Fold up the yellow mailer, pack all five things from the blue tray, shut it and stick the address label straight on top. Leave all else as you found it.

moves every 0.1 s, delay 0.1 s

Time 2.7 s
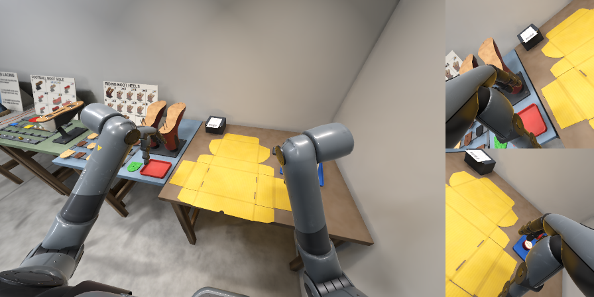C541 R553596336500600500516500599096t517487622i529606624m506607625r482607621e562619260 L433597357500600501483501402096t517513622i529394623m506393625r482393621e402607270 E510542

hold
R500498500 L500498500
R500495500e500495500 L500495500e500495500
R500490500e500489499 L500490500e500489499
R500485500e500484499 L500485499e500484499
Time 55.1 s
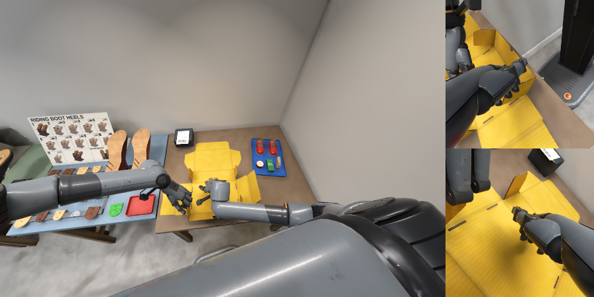C552 R490681322503598482477518596000t567595580i527581605m506594615r484579606e578615274 L446670305473594480404473503000t567405579i527419605m506414612r484421605e388565266 E483552

R525471514501533501500m500491496e500503485 L515494510508476500500m500501499
R521478518504533503500e496505485 L518502513509471500500
R516483521506533505500e493506486 L520503514510470500500
R514487524507533506500 L522503511511471499500
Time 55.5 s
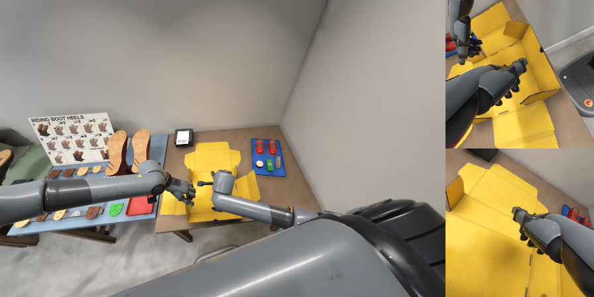C552 R498671330490599488524514596000t567595580i527581605m506585611r484579606e577618268 L453669310480596482411474462000t567405579i527419605m506415611r484421605e386566263 E483552

R513488526508533506500 L524504510511471499500
R511490529508532506500 L526510509507470499500
R509493533508532506500 L528518509503469500500
R508497537509532508500e475505507 L527528509502468500500
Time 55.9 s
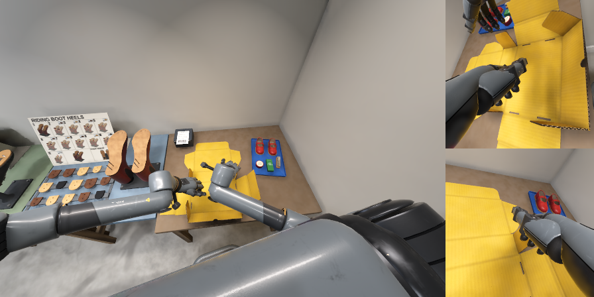C551 R502667342480598505562509578000t567595580i527581605m506585611r484579606e571620266 L463672315487598485433480429000t567405579i527419605m506415611r484421605e387578257 E483552

R507501540509530509500e477503511 L524537509502469500500
R507507546510529512500e475501514 L518547506501474500500
R505511550511527514500e475499517 L512550502501480500500
R503512545510521512500e481496521 L506536500501489500500
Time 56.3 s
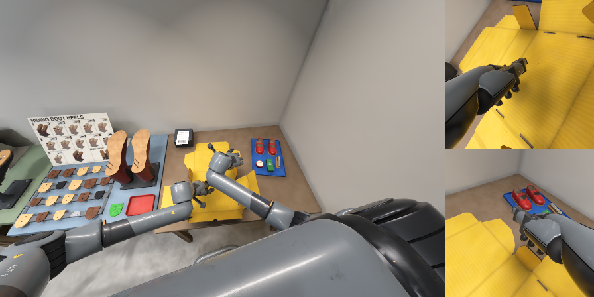C552 R505669364470590532590515541000t567595580i527581605m506585611r484579606e557621272 L473691318495598481471480406000t567405579i527419605m506415611r484421605e403603251 E483552

R501512538508516509500e489493525 L502519500501496500500
R501511534506514508500e489492525 L501511500
R501510531506513507500e486493520 L501510499
R500506518504508504500 L500511499
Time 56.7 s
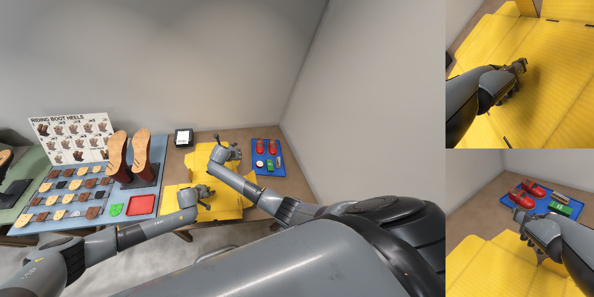C552 R505673380468582548595524521000t567595580i527581605m506585611r484579606e551618282 L473698318495598481474481405000t567405579i527419605m506415611r484421605e407606250 E483552

L500512499
R500500500 L499512497
L499513496m500496503
hold
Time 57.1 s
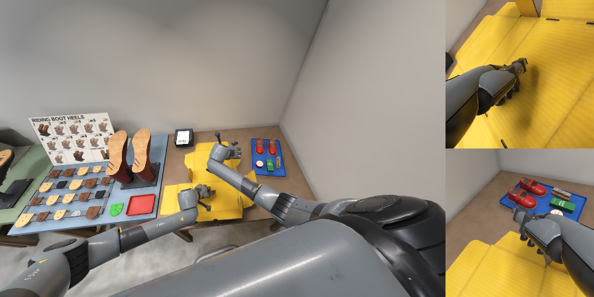C551 R505674382469581550595525519000t567595580i527581605m506585611r484579606e550618284 L474699320496599485474484405000t567405579i527419605m506419608r484421605e409608251 E483552

hold
R500501502 Lm500494505
Lm500493506
Lm500492506
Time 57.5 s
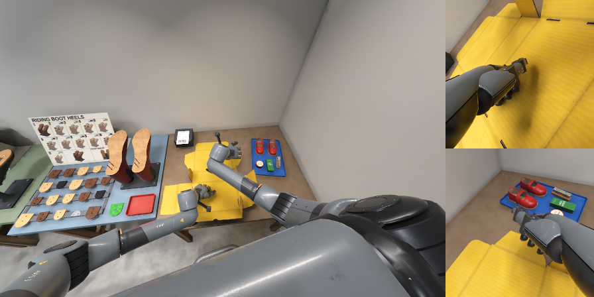C551 R505674382469581550595525520000t567595580i527581605m506585611r484579606e550618284 L474699320496599486474485404000t567405579i527419605m506419608r484421605e409608250 E483552

hold
R500502503 Lm500492506
R500502504 Lm500491507
R500502503 Lm500490507
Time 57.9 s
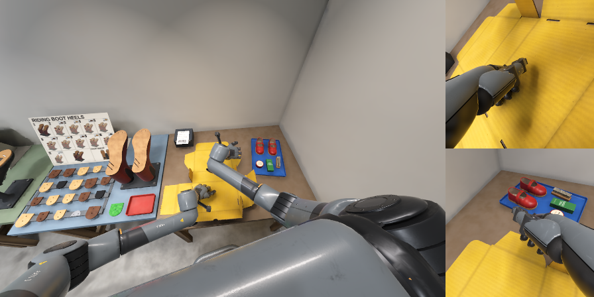C551 R505674383469581550595525520000t567595580i527581605m506585611r484579606e550618284 L474699320496599486474485404000t567405579i527419605m506419608r484421605e409608250 E483552

Lm500489507
Lm500488507
Lm500487507
R500507501 Lm500486508
R501523497 Lm500485508
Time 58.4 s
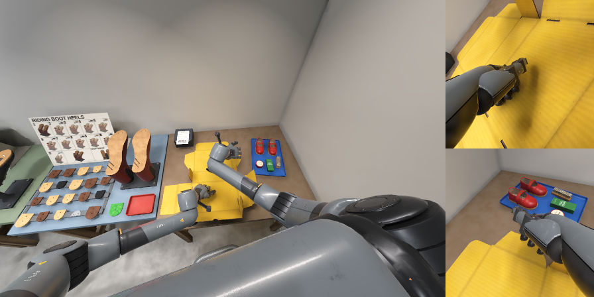C551 R505675383469581550595525520000t567595580i527581605m506585611r484579606e550618284 L474699320496599486474485404000t567405579i527419605m506419609r484421605e409608250 E483552

R501533493
R501526491500501501500
R501511490 Lm500484506
R501496486
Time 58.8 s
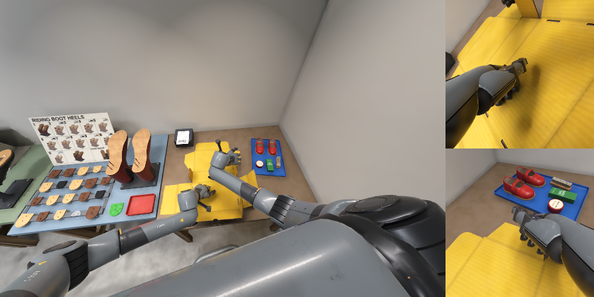C551 R506684378468581550595525519000t567595580i527581605m506585611r484579606e550619281 L474699320496599486474486404000t567405579i527419605m506419610r484421605e409608250 E483552

R502487483 Lm500483506
R502484482
R502486481e512504485 Lm500482506
R501489479e512504485
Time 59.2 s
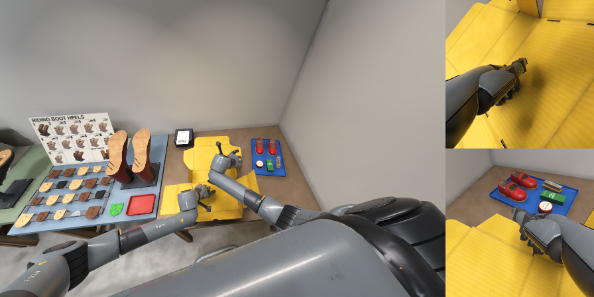C551 R506678371468580550595525519000t567595580i527581605m506585611r484579606e553621275 L474699320496599486474485404000t567405579i527419605m506419610r484421605e409608250 E483552

R501493476500499500500 Lm500481506
R501498472503496499500
R500500469506494499500 Lm500480505
R501504466508492500500
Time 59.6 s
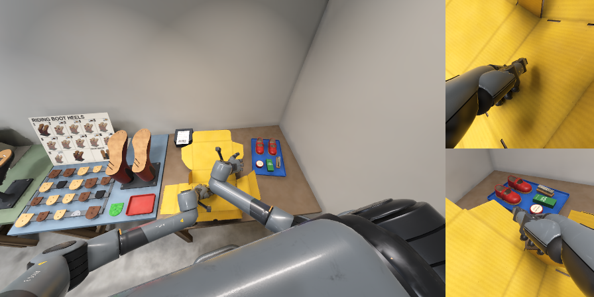C551 R507673359466578553594522527000t567595580i527581605m506585611r484578605e562623265 L474699320496599486474486404000t567405579i527419605m506418610r484421605e409608250 E483552

R501507465509491500500e528497472
R500512465509490499500e524496471 Lm500481505
R500515470508491499500r500502501e514497469
R499516479504495501500e507498477
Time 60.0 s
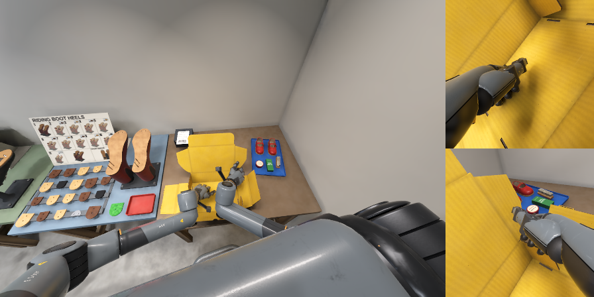C551 R507675344460571558589515543000t567595580i527581605m506585611r484578605e571622253 L474699320496599486474486404000t567405579i527419605m506417610r484421605e408608250 E483552

R499515488501498501500
R500511497
hold
hold
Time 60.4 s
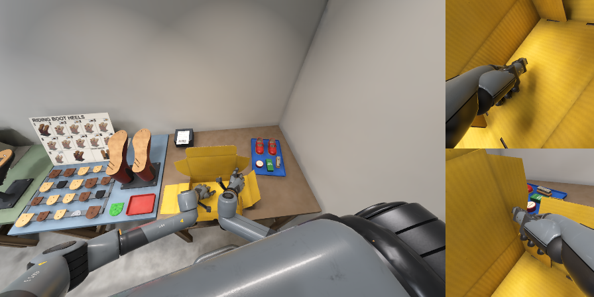C551 R507678340460571558588514545000t567595580i527581605m506585611r484578605e572621250 L474699320496599486474486404000t567405579i527419605m506416609r484421605e409608250 E483552

L492486493495513501500
Rr500502502 L485459486495526501500
Rr500503502 L482441486496531501500m500501500e451442517
L481437483496533501500m500511499
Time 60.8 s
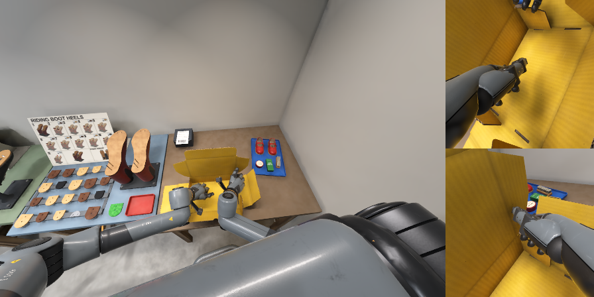C552 R506678339459571558588514544000t567595580i527581605m506585611r484579605e572621248 L469687314491599486452483414000t567405579i527419605m506399615r484421605e399600249 E483552

R500502500 L479444481496534502500m500512498
L478457480496533503500m500510497
L475471480495533504500
L472484478495533505500
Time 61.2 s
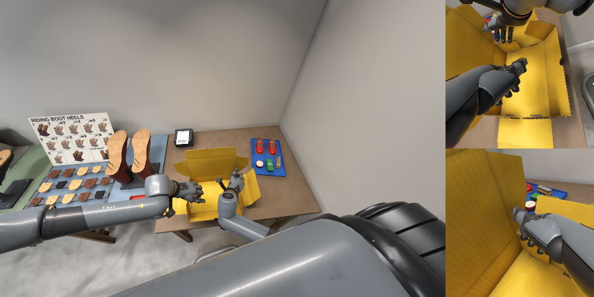C552 R506678339459571558588515544000t567595580i527581605m506585611r484580606e572621248 L458664305479597490415477453000t567405579i527419605m506414611r484421605e382567257 E483552

L468500475497533505500
Rr500501501 L467512474498531504500
L478511483498520502500e500485504
hold
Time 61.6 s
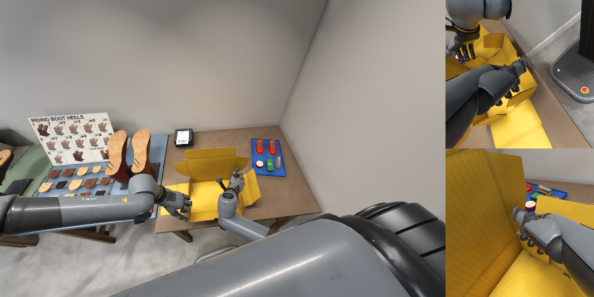C552 R507678339459571558588514544000t567595580i527581605m506585611r484580606e572621248 L446666296472596499405472491000t567405579i527419605m506415611r484421605e381556258 E483552

hold
hold
Rr500501500
hold
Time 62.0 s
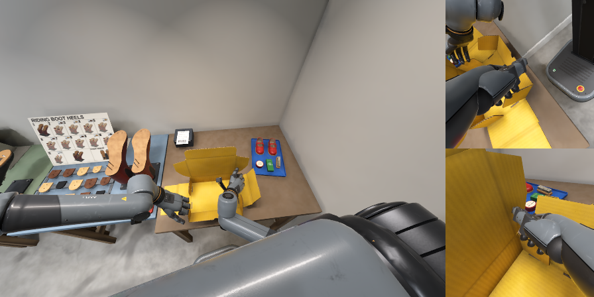C552 R506678339459571558588515544000t567595580i527581605m506585611r484579606e572621248 L446666295471596498405471492000t567405579i527419605m506415611r484421605e381556258 E483552

L500500499
L500500498
hold
Rr500500501
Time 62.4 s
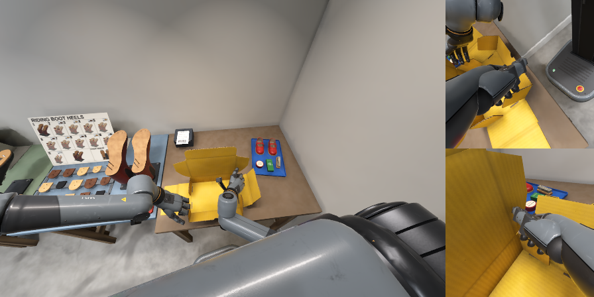C552 R506678339459571558588515544000t567595580i527581605m506585611r484579605e572621248 L446666295471596498405471492000t567405579i527419605m506415611r484421605e381556258 E483552

hold
hold
Rr500501501
hold
L502505503
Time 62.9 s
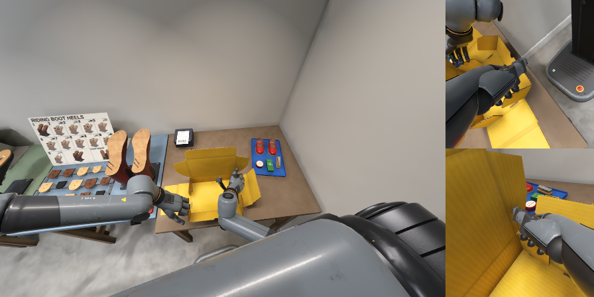C552 R506678339459571558588515544000t567595580i527581605m506585611r484578606e572621248 L446666295471596498405471492000t567405579i527419605m506415611r484421605e381556258 E483552

L505519510500499500500
L506529516500498500500
Rr500502500 L503522514
L500511513
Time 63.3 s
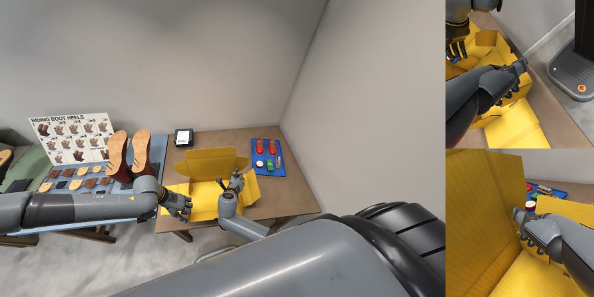C552 R506678339459571558588515544000t567595580i527581605m506585611r484578606e572621248 L448675299471596497405471491000t567405579i527419605m506416611r484421605e385562263 E483552

L498506515
L497505519m500497502
Rr500501501 L497506522
L498506522m500497502
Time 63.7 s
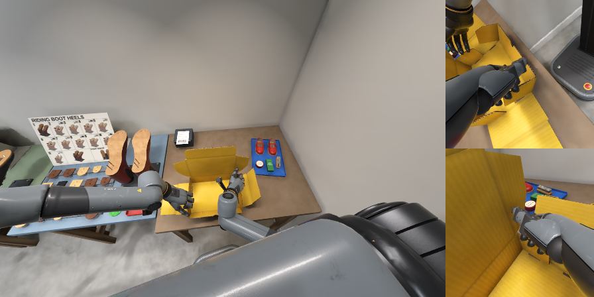C551 R506679339459571558588515544000t567595580i527581605m506585611r484579605e572621249 L447676307472596498405472490000t567405579i527419605m506417610r484421605e388563267 E483552

L499506521m500497501
Rr500501501 L499508520
L498512519
L499514517499500501500
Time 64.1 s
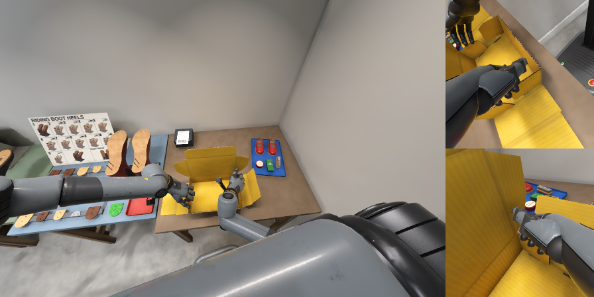C552 R506678339459571558588515544000t567595580i527581605m506585611r484579606e572621248 L447680315472596497405471491000t567405579i527419605m506414611r484421605e392566272 E483552

L499513511497500501500
R500495500499499501500 L499510505497500500500m500501500e509505507
R499470493494498500500r500501501 L500506500498500500500
R499449488486497498500e503498490 Lr500499501
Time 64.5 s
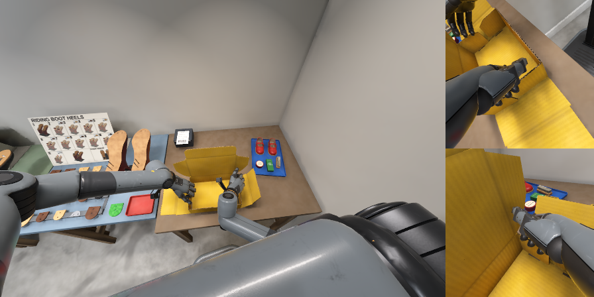C552 R506676338459572556588516545000t567595580i527581605m506585611r484580606e573621246 L447683320472596495404472492000t567405579i527420604m506414611r484422604e396568274 E483552

R503449489477495496500r500499499e497501499
R511462493471493495500e493503508 Li500498502r500499502
R528482496469493498500e498501510 L498505499
R541496498470495500500e505499508 Lr500498501
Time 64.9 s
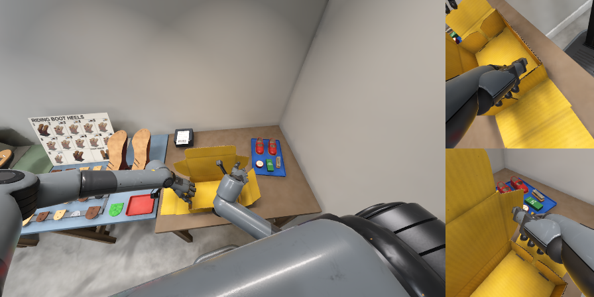C551 R509658333460586530586525544000t567595580i527581605m506585611r484579606e572621247 L447683320473596495404472491000t567405579i527420604m506415611r484422605e396568275 E483552

R545503499476496501500e510498505
R544506501482497501500e512497504 Li500498501r500497501
R543507502484497500500e512496505 Lr500497502
R536506503487498500500e510496507
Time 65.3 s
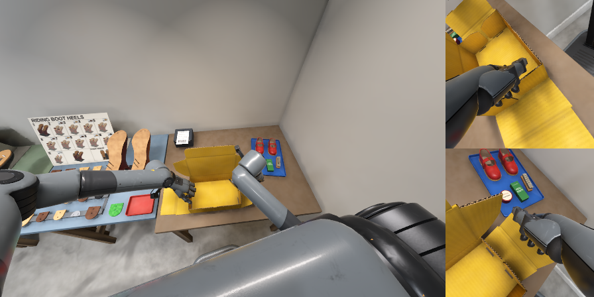C552 R529659331457590492583542537000t567595580i527581605m506585611r484579605e576620249 L447683320473596495404472491000t567405579i527419605m506415611r484422605e396568274 E483552

R520503502493499500500
R506501501
hold
Lr500497501
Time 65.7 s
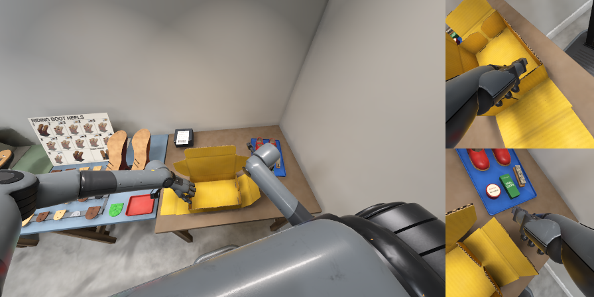C552 R537660331457589483582546534000t567595580i527581605m506585611r484579605e578619250 L447683320473596495404473491000t567405579i527419605m506415611r484422606e396568274 E483552

hold
hold
hold
hold
hold
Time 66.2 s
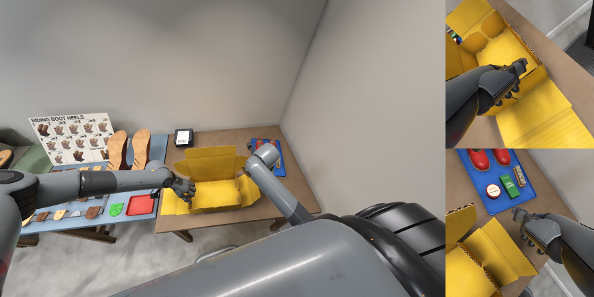C552 R537660331458589483582546534000t567595580i527581605m506585611r484579605e578619250 L447683320473596495404473491000t567405579i527419605m506415611r484421605e396568274 E483552

L498507499r500497502
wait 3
Rt502498501i500501502 Li500498501
Rt512479513i500506511m500503503r500501502
Rt506448532i501515518m500509508r499508508
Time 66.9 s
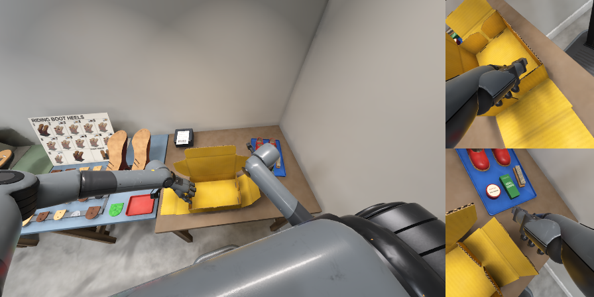C551 R537660331458589483582546534000t568593581i527582606m506585611r484579605e578619251 L447683320473596495404473492000t567405579i527419605m506415611r484421606e396569274 E483552

Rt479421541i502524514m500515511r499518513
Rt444415529i501516507m500514509r498520512
Rt449441512r499516507
Rt465469498i500500501m500507502
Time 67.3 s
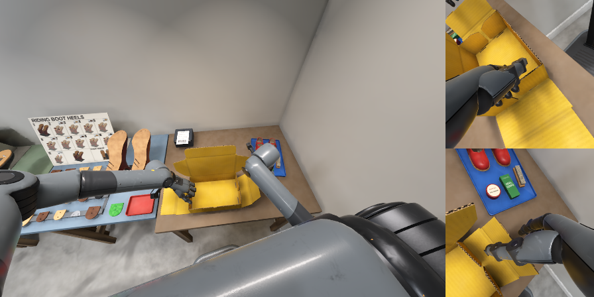C551 R537660331458589483582546534069t553518623i529606623m506600622r483597619e578619251 L447683320473596495404473491000t567405579i527419605m506415611r484421606e396569274 E483552

Rt487489497r500505500
Rt494496499r500503500
Ri500501500
hold
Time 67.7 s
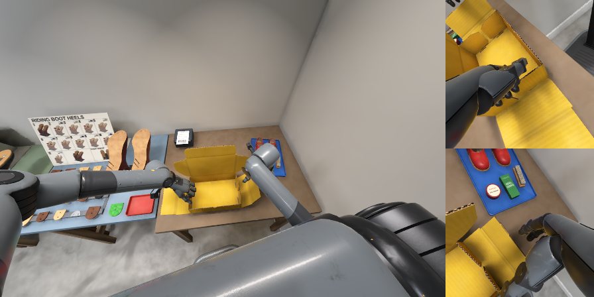C551 R537660331458589483582546534096t518487622i529606623m506607624r482607621e578619251 L447683320473596495404473491000t567405579i527419605m506415611r484421606e396569274 E483552

R508505501502501501500t499505502i499489502m500493501r501494500
R523512502508502502500t499511502m500488501r501488500
R535517502512502504500t500513501i499489500m500488500r501489500 Lr500496502
R539519502513502504500t500512500i499490499m500489499r501489500
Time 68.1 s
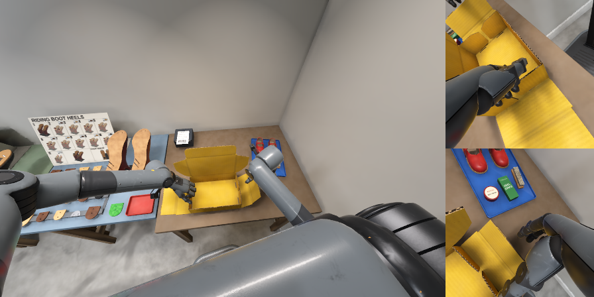C551 R544664332455589491582545536085t517495624i528596625m506598625r483598621e583616242 L447683320474596495404473492000t567405579i527419605m506415611r484421606e396569274 E483552

R539519502513503504500t500510500i499490500m500489500r501488500
R538519502513503504500t500512500i499489500m500488500r501489500
R528526501511502504500t500506500i499494500m500495500r501490500e505490477
R510538499505501503500t500504500i500496500m500495500r500495500e498498491
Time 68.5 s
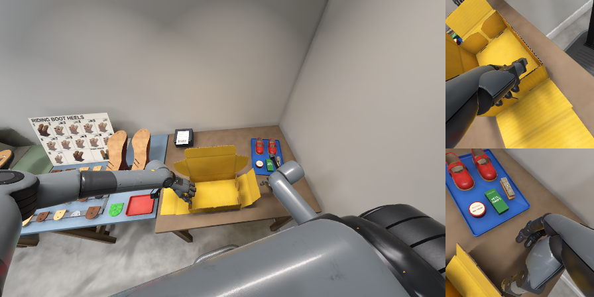C551 R558671333450586507580544541061t517507624i527584625m506586625r484586621e586612232 L447683320473596495404473491000t567405579i527419605m506415611r484421606e395569274 E483552

R489537497501501502500t500499500i500499500m500499500r500497500e489506499 Lr500497501
R469522496500502503500t500509500i500495500m500497500e483509500 L497507499
R459507496500502504500t500501500i500499500m500498500
R460497496500501503500t500506500i500496500m500497500
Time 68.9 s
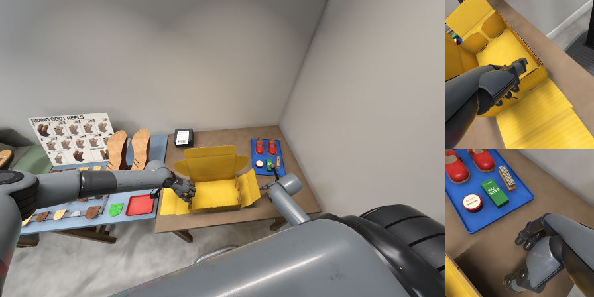C552 R552684331445583511578547541050t517514624i526579625m506581625r484580621e580614229 L447683320473596495404473492000t567405579i527419605m506415611r484421605e395568274 E483552

R464493496500501503500t500499500i500501500m500499500
R466491496501501503500
R468490497501501503500t500497500i500502500
R469490497501501502500e488503498
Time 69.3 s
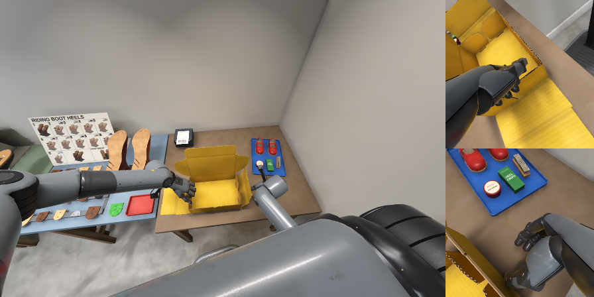C551 R537680329442580513577549541047t517515624i526579625m506580625r484580621e573616227 L447683320473596495404473491000t567405579i527419605m506415611r484421605e395568274 E483552

R469492498501501501500t500497500e493502501
R470496498502501501500e499502505
R474502497503501499500t500497500e499502504
R477508497504501496500e497503504 Lr500498502
